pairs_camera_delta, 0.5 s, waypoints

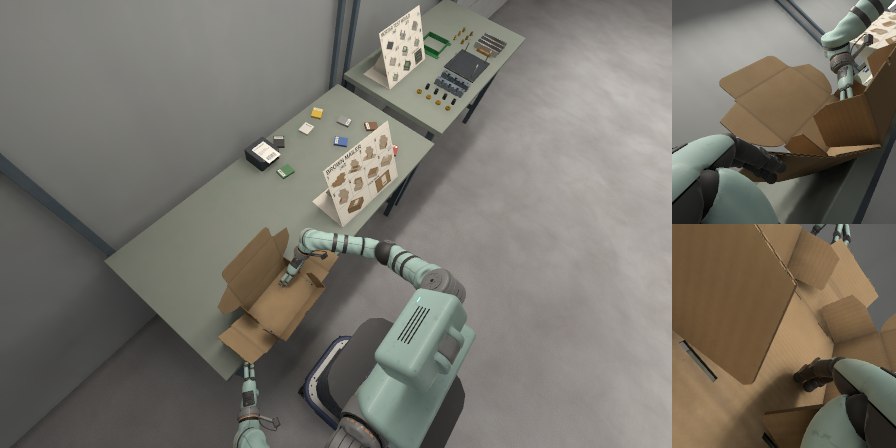R -176 204 1315, -21 42 88, -58 67 -46, 81, tips 12 -25 94, 17 102 96, 3 104 96. L -277 504 1073, -17 -11 98, 15 98 14, 80, tips 13 7 104, 18 -85 106, 3 -85 105. Base. Camera 2045, 11 -48 -87

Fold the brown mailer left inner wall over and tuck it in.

R: position x=-1 y=+3 z=+8 rotation rx=-0.3 ry=+0.9 rz=-0.5 thumb thumb_x=+0 thumb_y=+4 thumb_z=+2 index index_x=+0 index_y=-4 index_z=+2 middle middle_x=+0 middle_y=-2 middle_z=+1 | L: position x=+55 y=-87 z=-19 rotation rx=-6.3 ry=+9.3 rz=-3.0 grip=-1 thumb thumb_x=+0 thumb_y=+0 thumb_z=+0 index index_x=+1 index_y=-1 index_z=-1 middle middle_x=+0 middle_y=-1 middle_z=+0 | base forward=+0 left=+0 turn_left=+0.0
